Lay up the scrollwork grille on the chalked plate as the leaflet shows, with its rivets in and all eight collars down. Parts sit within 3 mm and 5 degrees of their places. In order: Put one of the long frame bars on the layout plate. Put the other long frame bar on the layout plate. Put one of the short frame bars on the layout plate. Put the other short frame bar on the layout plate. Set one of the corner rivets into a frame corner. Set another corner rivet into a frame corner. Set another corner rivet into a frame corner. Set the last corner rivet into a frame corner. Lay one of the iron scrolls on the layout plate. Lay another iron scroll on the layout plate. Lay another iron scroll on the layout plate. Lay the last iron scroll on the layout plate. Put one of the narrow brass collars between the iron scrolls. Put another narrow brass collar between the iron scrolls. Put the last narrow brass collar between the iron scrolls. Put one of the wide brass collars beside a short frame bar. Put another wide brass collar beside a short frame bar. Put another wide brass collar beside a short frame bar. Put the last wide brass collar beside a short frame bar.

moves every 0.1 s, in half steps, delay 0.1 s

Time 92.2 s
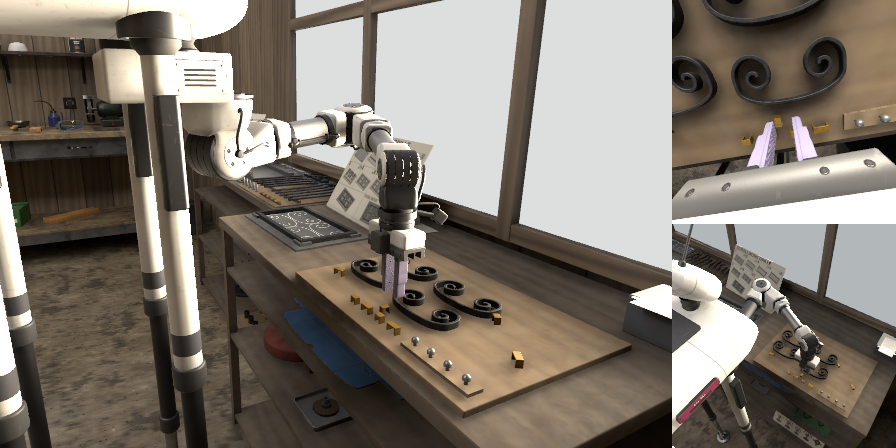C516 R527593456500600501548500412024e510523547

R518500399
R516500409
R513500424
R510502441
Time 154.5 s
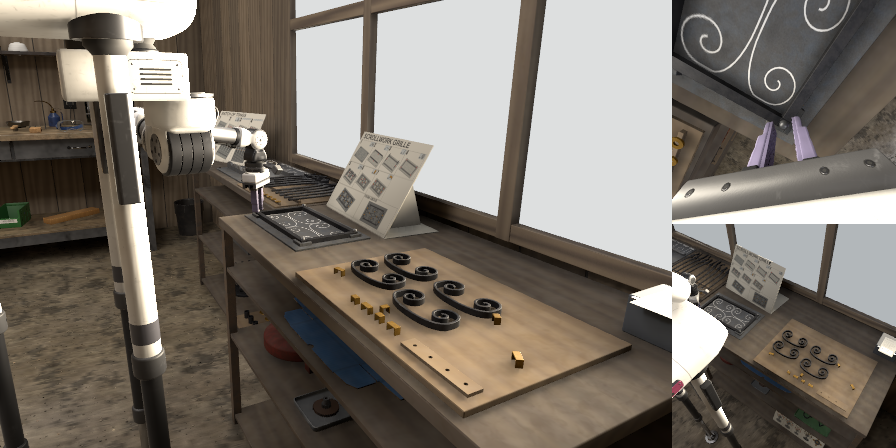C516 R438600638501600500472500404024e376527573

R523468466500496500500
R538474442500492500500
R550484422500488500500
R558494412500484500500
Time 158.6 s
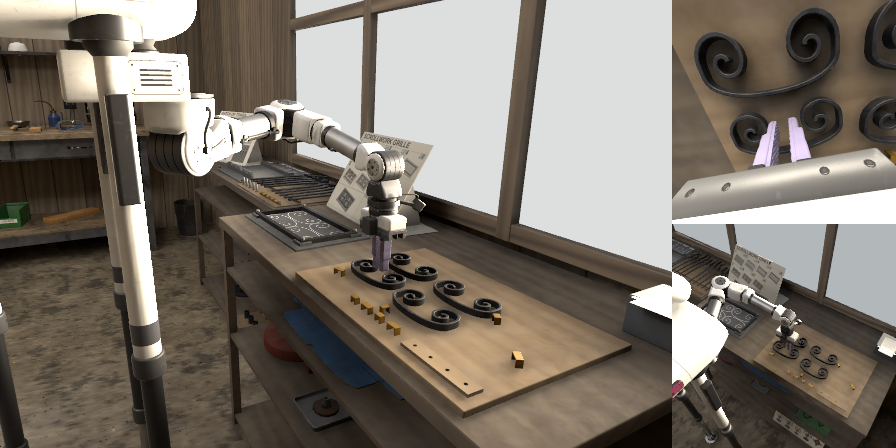C516 R526600506500600501549501413015e468522573

R500514500
hold
R500502500
R500502500
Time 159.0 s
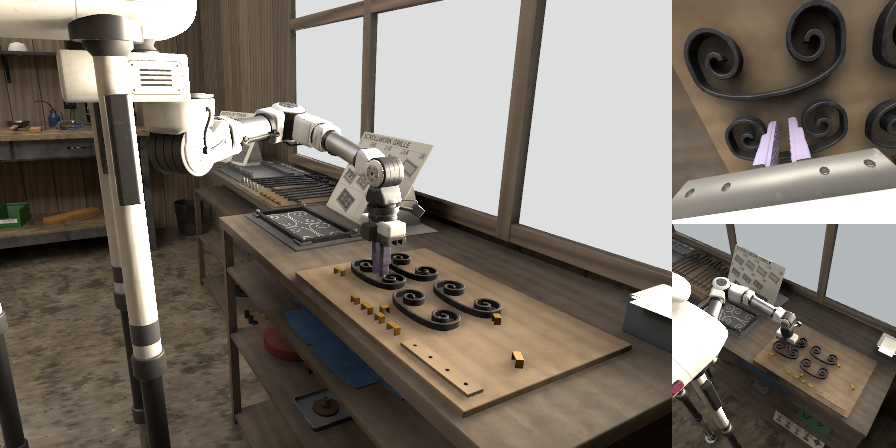C516 R526603506500600501549501413015e468524573

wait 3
R500500500500500500520
R500502500
hold
hold
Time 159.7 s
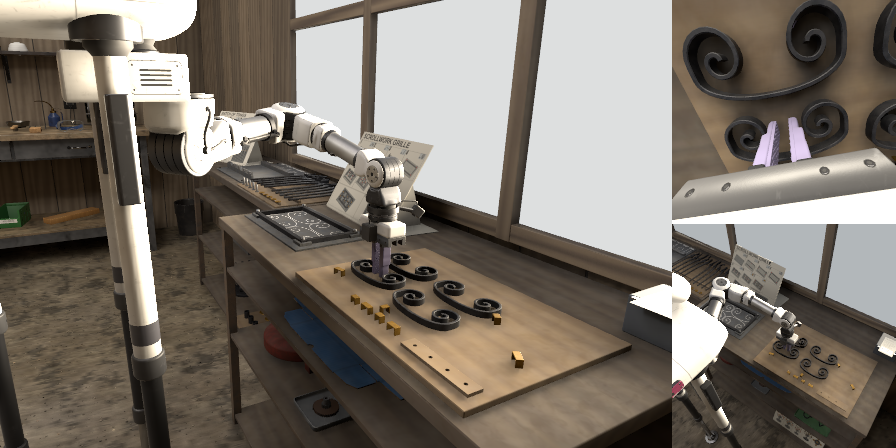C516 R526603506500600501549501413015e468524573

hold
hold
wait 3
R500492500
R500480500
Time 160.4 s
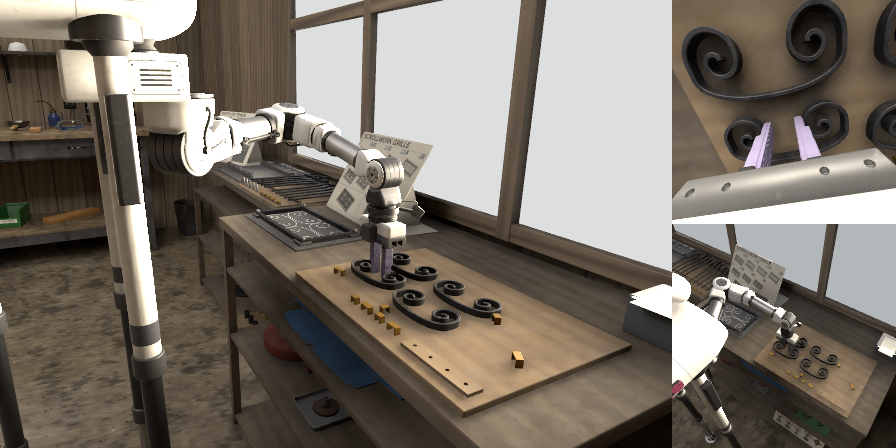C516 R526603506500600501549501413029e468524573

R497460504
R494450514
R484454540
R476466566
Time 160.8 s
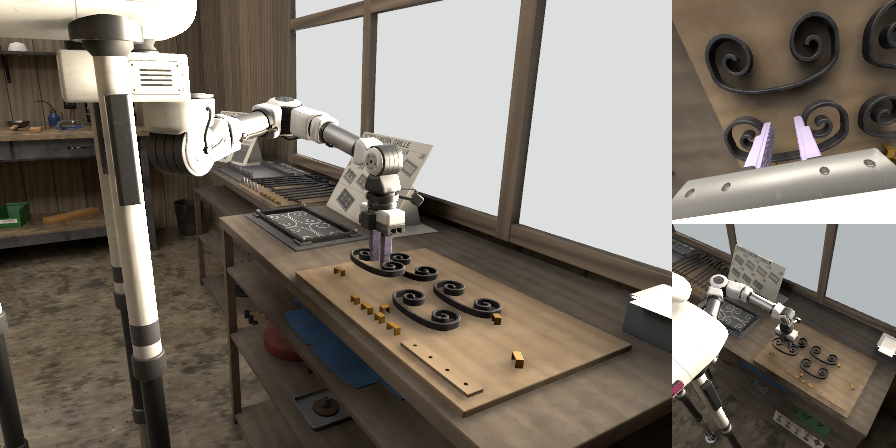C516 R525595508500600501549501413029e466520574

R469480588e415494537
R464490597
R462496601
R463498602500500500500
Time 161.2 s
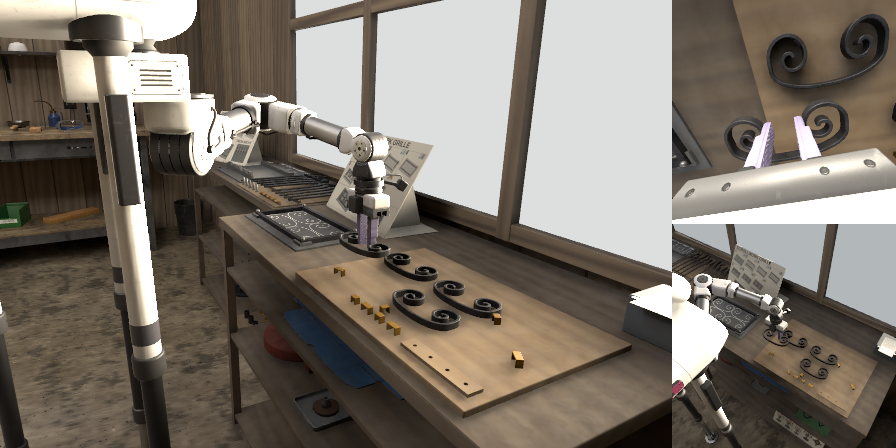C516 R518592527500600501549501413029e450518581

R463498602
R463498602
R464498600
R464498600
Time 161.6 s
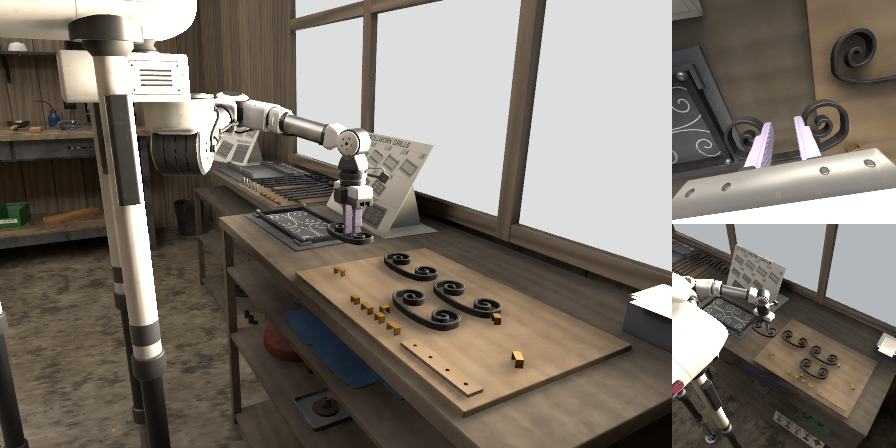C516 R510592548500600500549500413029e430518585

R463498602
R463498602
R463498602
R462498601
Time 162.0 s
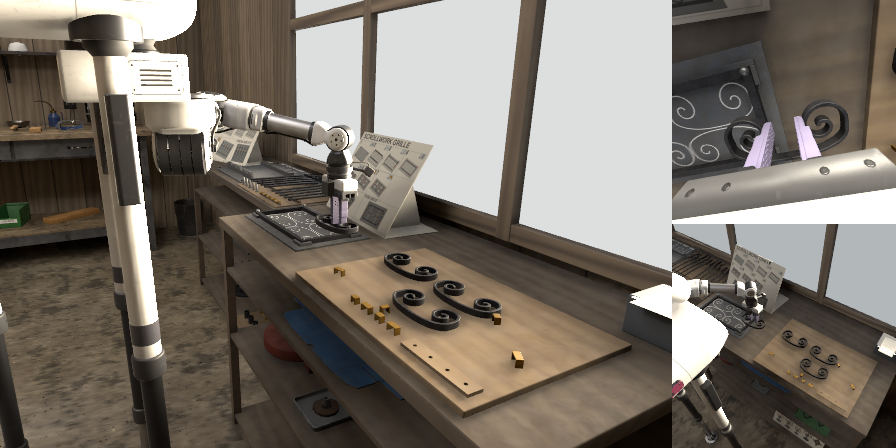C516 R502592570500600500549500413029e415518585

R462500601502502499500e453512495
R465500601
R465498601
R463498602
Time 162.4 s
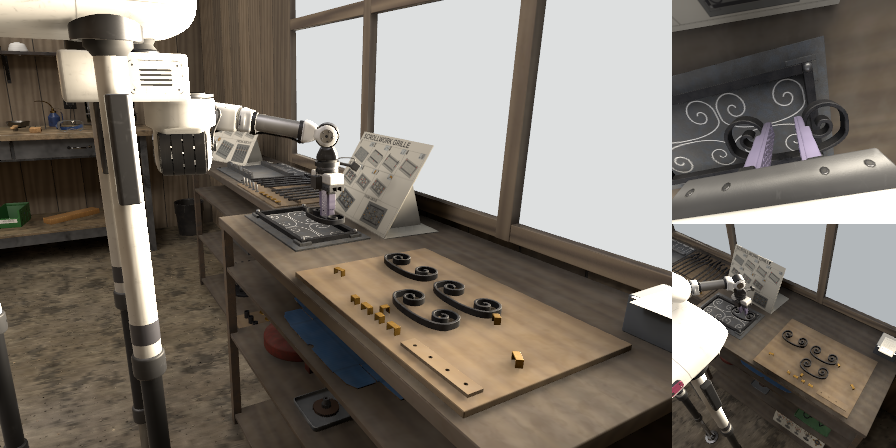C516 R495592591500600500548500412029e405520584

R462498601
R462498601
R462498601
R462500601
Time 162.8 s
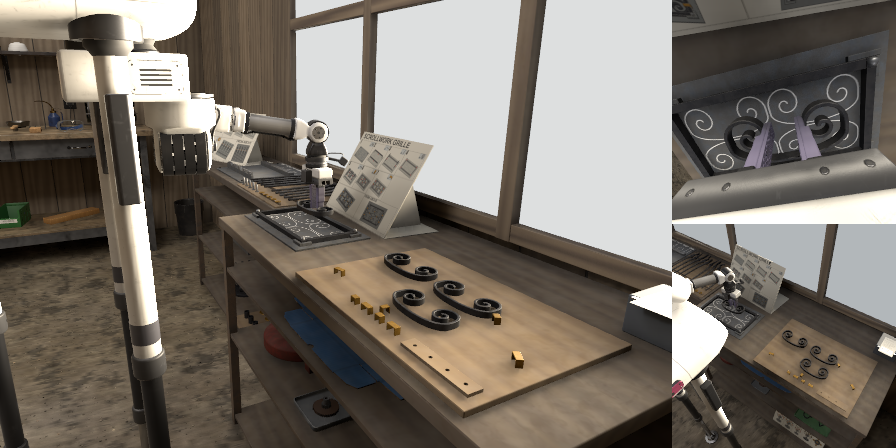C516 R487592613500600500548500412029e401521583

R465506594
R471512583
R478522563
R485528541
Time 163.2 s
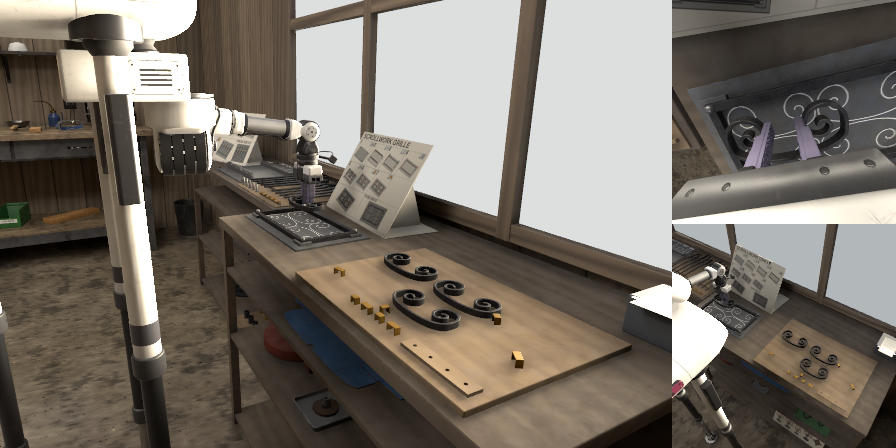C516 R480594631500600500548500412029e402524584

R493526522
R499518507
R500508500
R499504498
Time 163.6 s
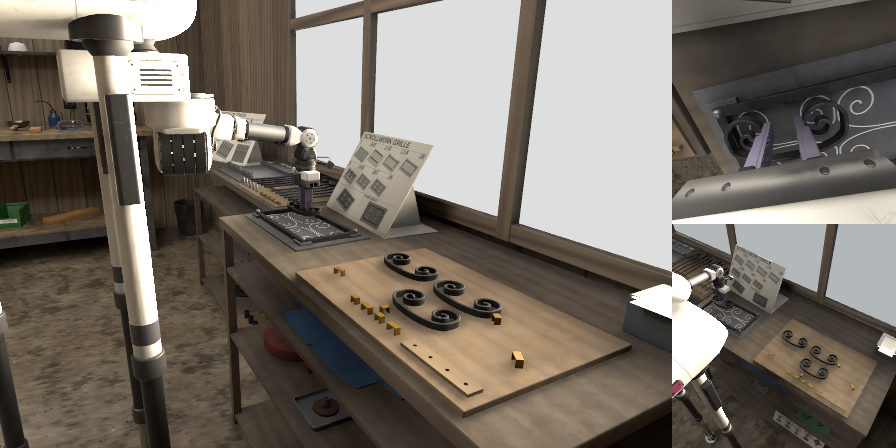C516 R478599635500600500548500412029e404527584

R500500500
hold
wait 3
R499502498
R501506497
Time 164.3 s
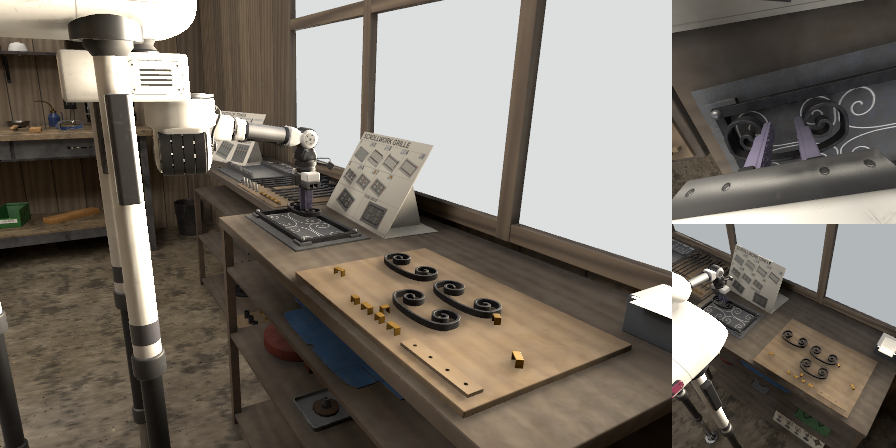C516 R478599635500600500548500412029e404528584

R501508497
R502508499
R500508500
R500508500
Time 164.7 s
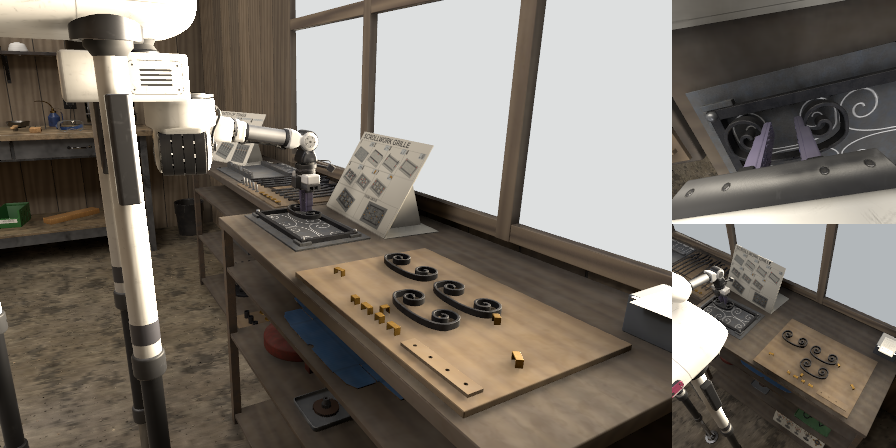C516 R479601635500600500548500412029e404528584

R499510503
R500510504503500501500
R501508502
R502506499
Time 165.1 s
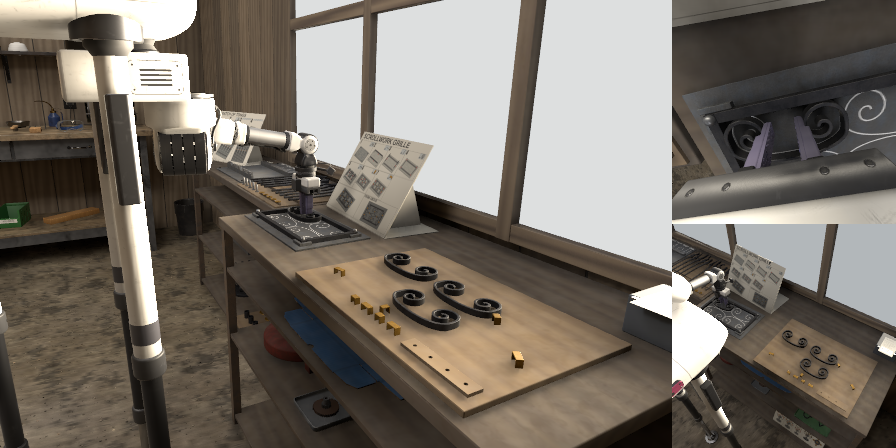C516 R479604635500600501548501412029e404530584

R500504500
hold
hold
R500500500500500500490
R500500500500500500490
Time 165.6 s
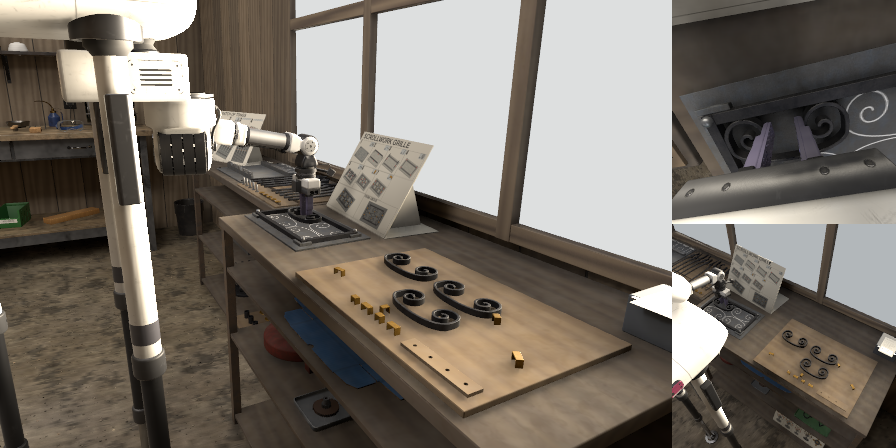C516 R479604635500600501548501412029e404530584

R500500500501500502490
hold
R500500500500500500495
R500500500
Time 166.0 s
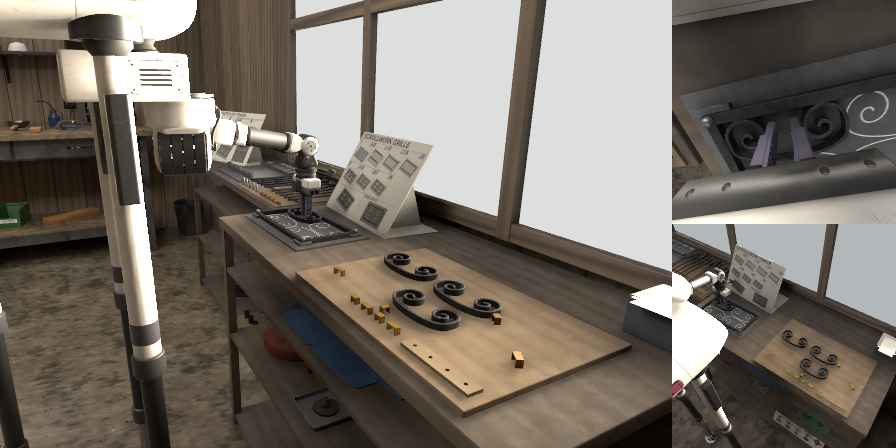C516 R479605635499600501548501412019e405530584

hold
hold
R500490500
R500476500
